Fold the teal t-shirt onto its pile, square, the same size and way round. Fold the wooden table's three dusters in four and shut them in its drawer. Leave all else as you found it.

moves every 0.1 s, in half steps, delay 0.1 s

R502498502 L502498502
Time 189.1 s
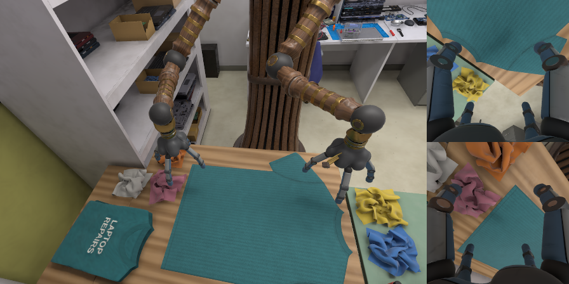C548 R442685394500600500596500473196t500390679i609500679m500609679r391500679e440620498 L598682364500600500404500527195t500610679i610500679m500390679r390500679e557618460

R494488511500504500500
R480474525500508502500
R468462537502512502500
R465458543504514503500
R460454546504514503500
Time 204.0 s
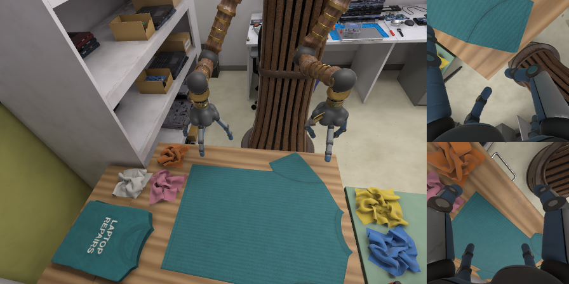C548 R474676422500600499598500480196t500392679i608500679m500608679r392500679e479635523 L602684416501600500402501520049t500535679i646500657m500466679r354500657e603641517

Le557522485
Le557518485
Le557516483
Le547512485
hold
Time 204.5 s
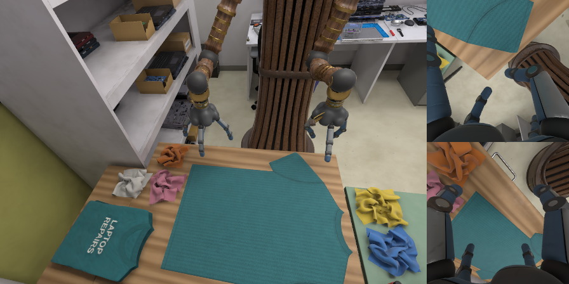C548 R474676422500600499598500480196t500392679i608500679m500608679r392500679e479635523 L602684416501600499402501520049t500535679i646500657m500466679r354500657e619647513

hold
hold
Ri505500498r495500498
Rt500499500i518500492m500501500r482500492
Ri525500488r475500488
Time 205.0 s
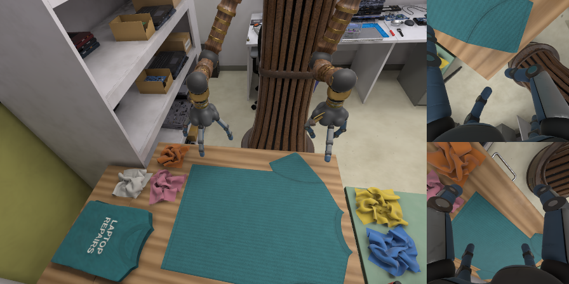C548 R474676423500600499598500480196t500392679i609500679m500608679r391500679e479635523 L602684416500600500402500520049t500535679i646500657m500466679r354500657e622648512

Rt500499500i526500485m500501500r474500485
Ri520500487r480500487
Ri512500491r486500490
Ri507500494
hold
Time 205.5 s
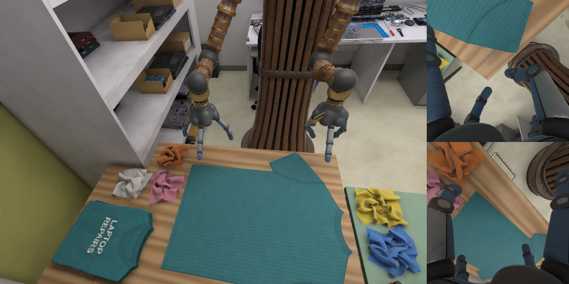C548 R474676422500600499598500480196t500390679i644500660m500610679r356500660e479635523 L602684416500600500402500520049t500535679i646500657m500466679r354500657e622648512

R502500500t500502500m500498500 L502500502
R496510497t500507500m500492500 L493510503e483496503
R491524492t500512500m500488500 L484522501e460490510
R486536488t500511500m500489500 L476530500e447486514
R484542485t500508500m500489500 L470532499e445482513
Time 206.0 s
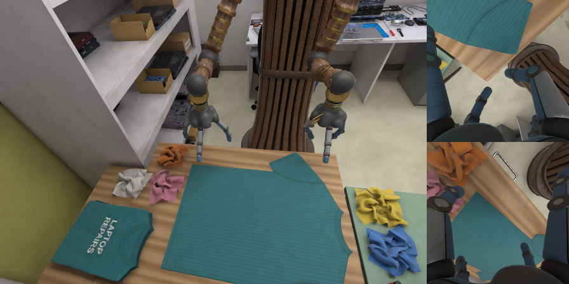C548 R473679421500600500598500480184t500398679i642500661m500601679r356500659e478635523 L600686416500600500402500520049t500535679i646500657m500466679r354500657e617647514

R482544485t500505500m500489500 L468536499e445480513
R482546483t500505500m500489500 L467538501e444478511
R482548483t500506500m500489500 L467538501e436474510
R482550483t500507500m500489500 L464538498e444476507
R481550483t500508500m500489500 L464540500e469486501
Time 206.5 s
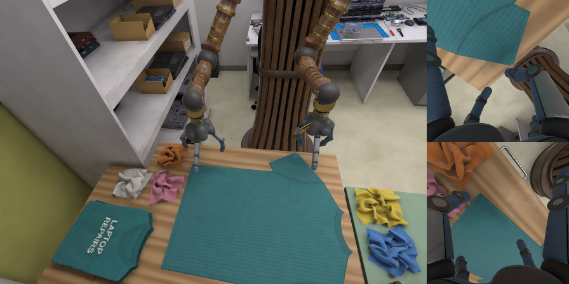C548 R467693416500600500598500480155t500410679i642500661m500584679r356500659e477634520 L590697415500600500402500520049t500535679i646500657m500466679r354500657e601641518

R481548483t500508500m500489500 L465540501
R482544483t500508500m500489500 L468536499
R484542485t500508500m500488500 L470534499
R488536488t500508500m500488500 L474530500500502502500
R490530488t500508500m500488500 L478524500
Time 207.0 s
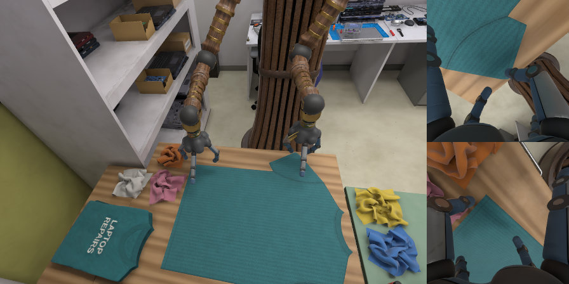C548 R461707411500600500598500480125t500423679i642500661m500567679r356500659e476632515 L580708414500600500402500520049t500535679i646500657m500466679r354500657e596638518

R493516493500500502500t500509500m500488500 L488514500
Rt500511500m500487500
Rt500512500m500487500
Rt500512500m500487500
R504498503t500513500m500487500 L502498502
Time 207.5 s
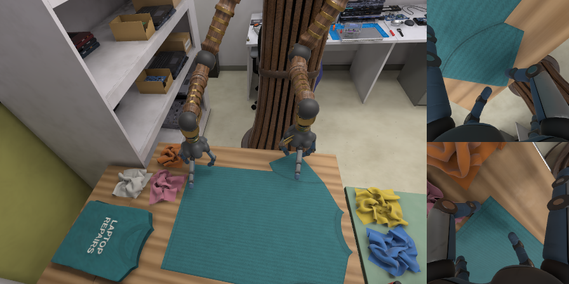C548 R459711410500600500598500480091t500438679i642500661m500549679r356500659e475631513 L577712414500600500402500521049t500535679i646500657m500466679r354500657e595638517

Rt500513500m500494500
Rt500513499m500494499
R504500501t500513499
Rt500503499i503500497m500494498
Rt500509496i501500499m500482493r501500501
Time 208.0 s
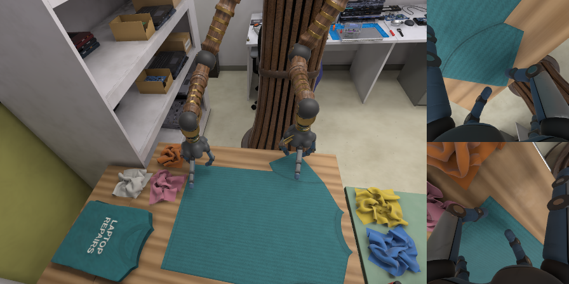C548 R459712410500600500598500480058t500459679i642500661m500536679r356500659e476631513 L577711414500600500402500521049t500535679i646500657m500466679r354500657e595638517

R502496502t500503500i504500497m500500501r498500498
Rt500502501m500505502
R502498502t500500502
R501506504t500504499i500500499m500493497r499500499 L503508505
R499516506t500512494i494500505m500479490r502500502 L507518507500498500500
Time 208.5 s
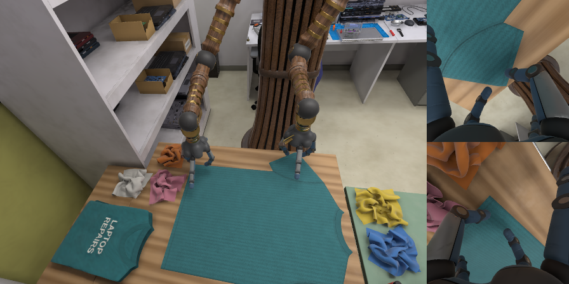C548 R459712410500600500598500480050t500464678i645500658m500534678r357500660e476631513 L577711414500600500402500521049t500535679i646500657m500466679r354500657e595638517

R497522506500498500500t500500501i501500499m500502501r496500496 L509522508
R497524506m500510504r496500496 L509524509500498500500
R497522508500498500500 L507524509
R497518508r495500496 L505522507500498500500
R499510504r497500497 L505512505
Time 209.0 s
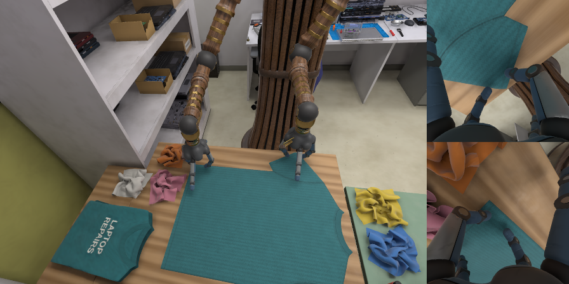C548 R458718411500600500598500481048t500466679i645500658m500533678r358500661e476632513 L578718416500600500402500519049t500535679i646500657m500466679r354500657e597639518

R502502502r497500497
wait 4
R502496500
hold
hold
hold
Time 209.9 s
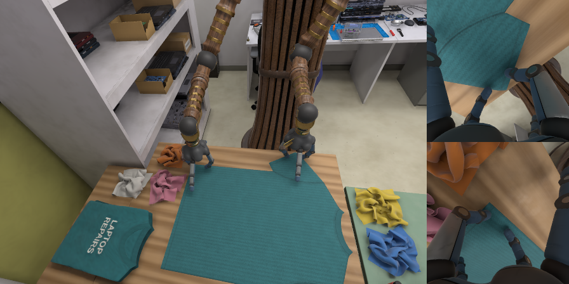C548 R458719411500600500598500481050t500465679i646500658m500534679r354500657e477632513 L578719416500600500402500518049t500535679i646500657m500466679r354500657e597639519

L502500502
R502500502 L502502502
R502502502 L504504503
R502504502 L504504501
R502504500 L502504500
R502504500 L502504502
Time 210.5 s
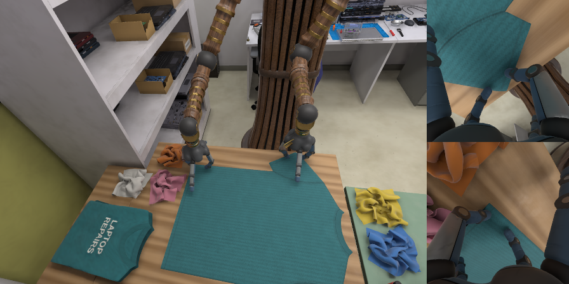C548 R458720411500600500598500482050t500465679i646500658m500534679r354500657e477632513 L579720416500600500402500518049t500535679i646500657m500466679r354500657e598639519

R502502502 L502504502
R502502502 L502504502
R502504502
R502504502 L502504500t500501500
hold
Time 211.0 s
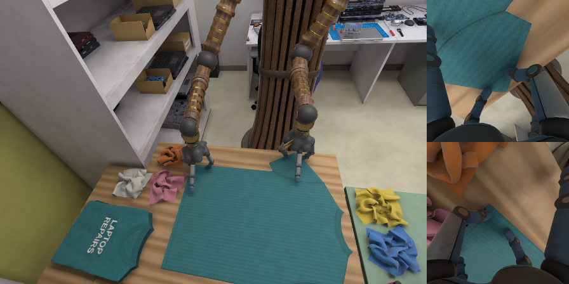C548 R457721411500600500598500482050t500466679i646500658m500535679r354500657e477632512 L578721417500600500402500518049t500534679i646500657m500466679r354500657e598639518

hold
Rt500499500 L502504502
Lt500501501
Lm500499501
hold
hold
Lt500502501
Rt500499501m500501501
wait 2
Rt500504500m500496500 Lt500496500m500504500
R504502503t500505500m500495500
Rt500505500 Lt500495500m500505500
Rt500505500m500495500 L504502501t500496500m500504500
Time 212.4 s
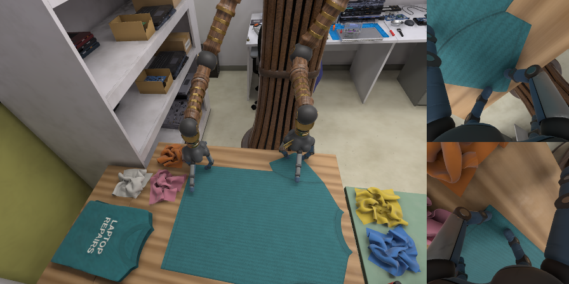C548 R458721411500600500598500482044t500469679i646500658m500532679r354500657e477632512 L578721417500600500402500518043t500531679i646500657m500468678r354500657e598639518

R502502502t500504500m500495500 Lt500496500m500504500
Rt500504500 Lt500496500m500504500
Rt500504500m500495500 L502504502t500496500m500504500
Rt500504500m500495500 Lt500496501m500504501
R502504502t500504500m500495500 Lt500496501m500504501
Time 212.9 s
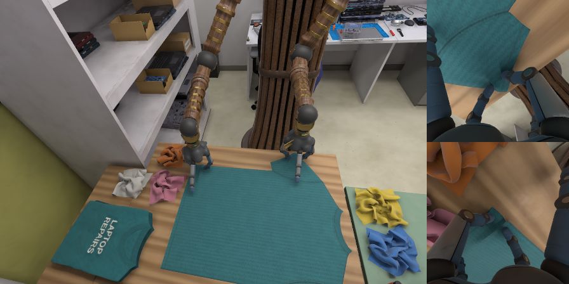C548 R458721411500600500598500482032t500476679i646500658m500527679r354500657e477632512 L578721416500600500402500518031t500525678i646500657m500474678r354500657e598639518

Rt500504500m500495500 Lt500496500m500504500
R502502502t500504500m500495500 Lt500495500m500505500
Rt500504500m500495500 Lt500495500m500505500
Rt500504500m501495500 Lt500496500
Rt500504500m501495500 Lt500495500m500504500
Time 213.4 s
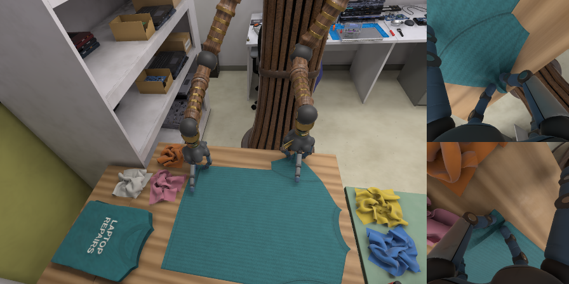C548 R458722411500600500598500482019t500482678i646500658m499520679r354500657e477632512 L578721416500600500402500518016t500517679i646500657m500481678r354500657e597639518

Rt500504500m500495500 Lt500496500m500504500
Rt500504500m501500500 Lt500496500m500504500
Rt500504500m500501500 Lt500496500m500504500
Rt500505500 L504506501t500496500m500504500
Rt500505500 Lt500501500m500504500
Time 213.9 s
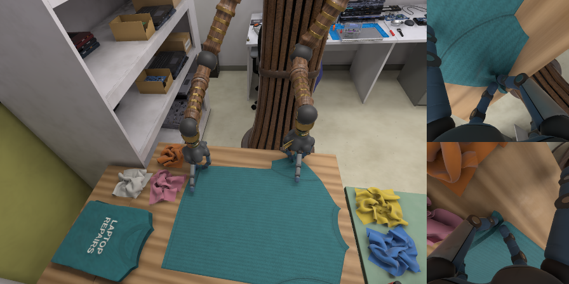C548 R458721411500600500598500481010t500488679i646500658m500517679r354500657e477632512 L578721417500600500402500518004t500511679i646500657m500487678r354500657e597639518

Rt500505500 Lm500504500
Rt500505500 L504504503m500505500
Rt500506501 Lt500496498i499500501m500505497r501500501
Rt500507499m501493497r501500501 Lt500484491i494500505m500520486r506500505
Rt500515489i495500505m501476486r506500505 Lt500474483i493500506m500533473r507500506
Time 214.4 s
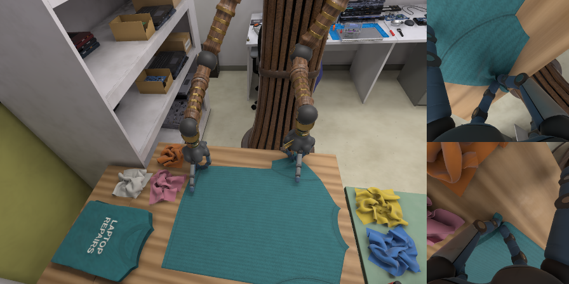C548 R457721411500600500598500481004t500495680i646500658m499518679r354500657e477632512 L579721416500600500402500518001t500512679i646500657m500492679r354500657e598639518

Rt500524480i492500506m501462474r508500506 Lt500471480i492500506m500538468r508500506
Rt500527477m501458469r508500506 Li492500506r508500506
Ri490500508r508500506 Li492500506r508500506
Ri495500504r508500506 Li492500505r508500505
R502504502i497500502r508500505 Li492500505r508500505
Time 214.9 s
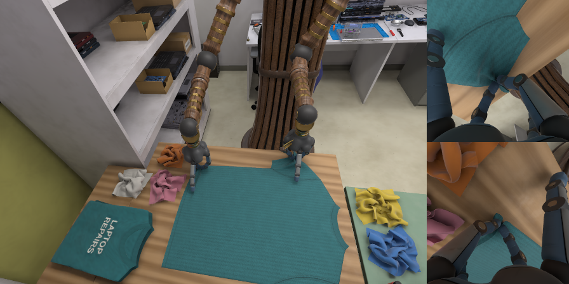C548 R458722411500600500598500482000t500496679i633500668m499516678r363500665e477632512 L578721416500600500402500518000t500510678i635500666m500491678r365500666e597639518

Ri498500501r508500505 Li492500505r508500505
Rt500528479i498500501r508500505 Li492500505r508500505
Ri497500502r508500505 Li491500505r509500505
Ri495500503r509500504 Li492500504r507500504
Rr508500504 L504506503i494500503r505500502
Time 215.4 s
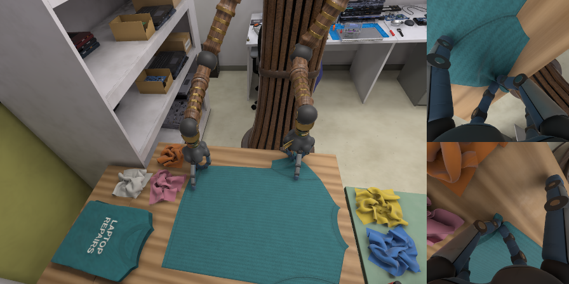C548 R458722411500600500598500481000t500496679i629500671m499515678r376500673e477632512 L578721417500600500402500518000t500510678i622500674m500491678r378500674e597639518

Ri498500501r506500503 L504504503i496500502r504500501
Ri498500501 Lr503500501
Ri498500501
Ri498500501
Ri498500501
Ri498500501
Ri498500501
Ri498500501
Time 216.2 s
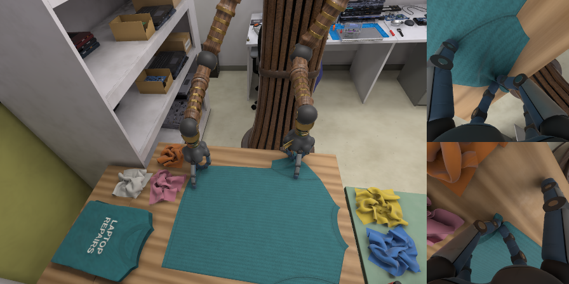C548 R458722411500600500598500481000t500496679i621500675m499515678r384500677e477632512 L578721417500600500402500518000t500510678i616500677m500491678r385500677e598639518

Ri498500501
hold
Ri498500500
hold
Ri498500501
Ri497500501
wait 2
R501492504 L504490503
R503482507 L505480507
R504478513 L504478513
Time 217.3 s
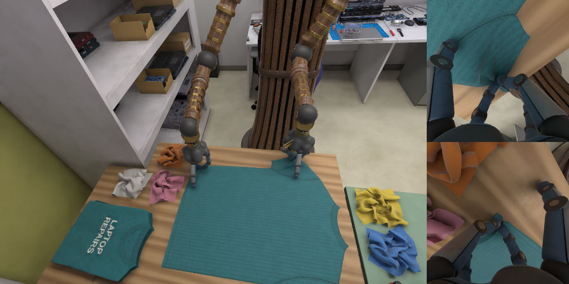C548 R458721411500600500598500481000t500496679i615500677m499515678r384500677e477632512 L578721417500600500402500518000t500510678i616500677m500491678r385500677e597639519

R507478521 L505480519
R507482530 L507484530e486488526
R508488540 L510488540e468478537
R509494544 L509494544500500500500e459472542
R509498546 L509496544e457470540
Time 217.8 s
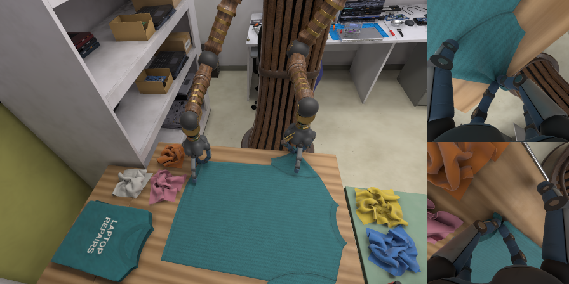C548 R459716418500600500598500481000t500496679i615500677m499515678r384500677e479635520 L580716423499600500402499519000t500510678i616500677m500491678r385500677e594636526

R509498544 L509498544e458466536
R509498544 L509500544e458464534
R511498544 L509500544e458462532
R511500542 L509500544e459462530
R509500542 L509500542e457460528
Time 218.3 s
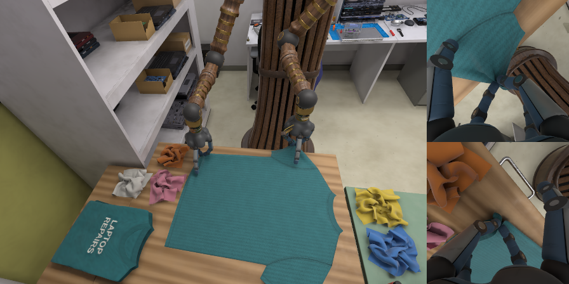C548 R461716430500600500598500481000t500496679i615500677m499515678r385500677e488641531 L582716435499600500402499519000t500510678i616500677m500491678r385500677e583627538

R509498544 L509498542e458458524
R509498542 L507498542e460456520
R508500540 L508500540e461456516
R508500538 L508500536e460456512
R508500536 L509500534500500498500e462456508
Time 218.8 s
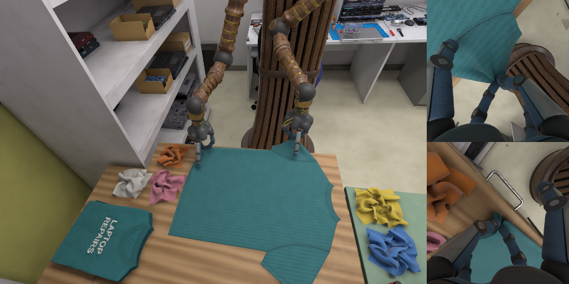C548 R463716441500600499598500482000t500496679i615500677m499515678r385500677e500646539 L584716446499600500402499519000t500510678i616500677m500491678r385500677e572615545

R509500532 L509500532e470464507
R508498528 L508498528e480472509
L506498515e489486504
R503498507
hold
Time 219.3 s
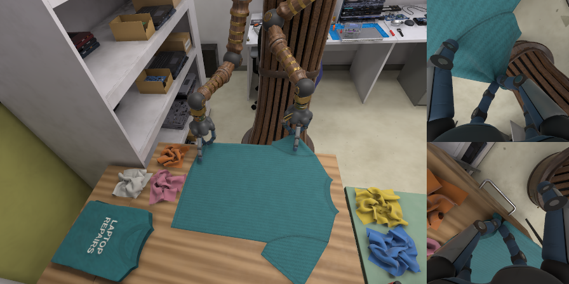C548 R464716448500600500598500481000t500496679i615500677m499515678r385500677e511649541 L586716453500600500402500519000t500510678i616500677m500491678r385500677e565606548

hold
L502500502
hold
hold
R502492500 L502486498e480480489
R502488498 L501472496e459458477
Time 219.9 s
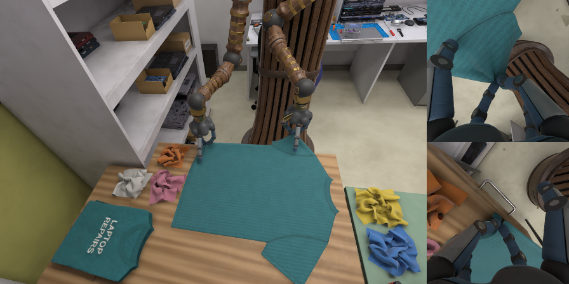C548 R464716448500600500598500481000t500496679i615500677m499515678r385500677e511649541 L586716453500600500402500519000t500510678i616500677m500491678r385500677e565606548

R503488496 L499464492e452450470
R501486496 L500462488e456452469
R501484494 L498460486e470464475
R501484494 L499458482
R501484492 L498458477
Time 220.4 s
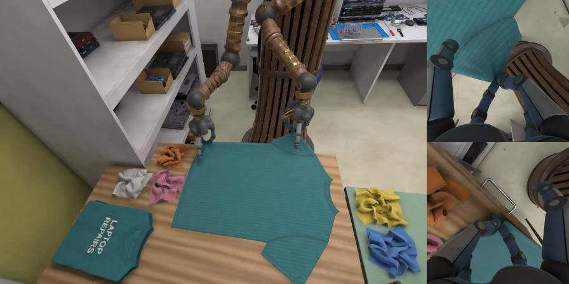C548 R464713446500600500598500481000t500496679i615500677m499515678r385500677e508648541 L585706450500600500402500519000t500510678i616500677m500491678r385500677e555595541

R500484490 L497456471
R498486488 L496458465
R498486486 L494460461
R499486484 L493462454
R499486484 L493464452
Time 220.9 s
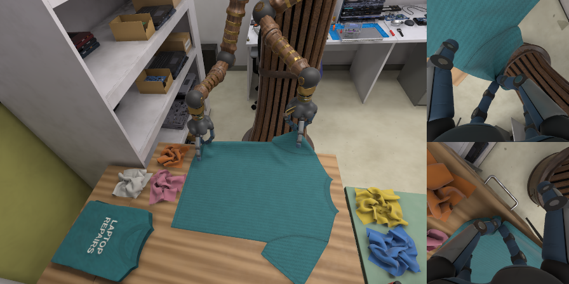C548 R464709443500600500598500481000t500496679i615500677m499515678r385500677e501647540 L583695442500600500402500519000t500510678i616500677m500491678r385500677e551591535

R499488484 L494468448
R499488482 L492470446
R499490480 L493474444
R499492480 L491480444e505516456
R497494481 L493484444e509522459
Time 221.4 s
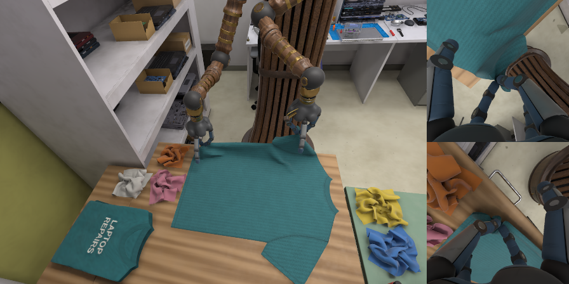C548 R463707437500600500598500481000t500496679i615500677m499515678r385500677e494644536 L580686427500600500402500519000t500510678i616500677m500491678r385500677e548589522

R499494482 L494486446
R497494483 L492488450
R499496484 L493492452
R501498484 L495496457
R500498488 L496498463
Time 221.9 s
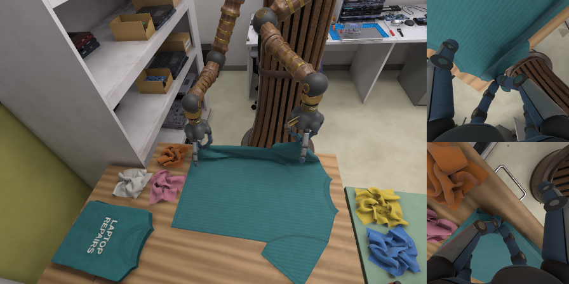C548 R461706432500600501598500481000t500496679i615500677m499515678r385500677e488642532 L577683412500600501402500519000t500510678i616500677m500491678r385500677e548592509

R501498494 L499498480
hold
R502496502 L502498502
hold
hold
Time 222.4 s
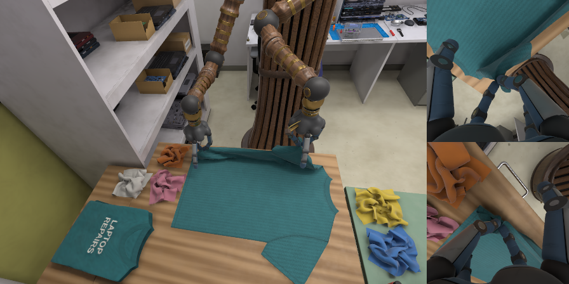C548 R461706430500600500598500481000t500496679i615500677m499515678r385500677e487641531 L576683406500600500402500519000t500510678i616500677m500491678r385500677e549592505

hold
hold
hold
hold
hold
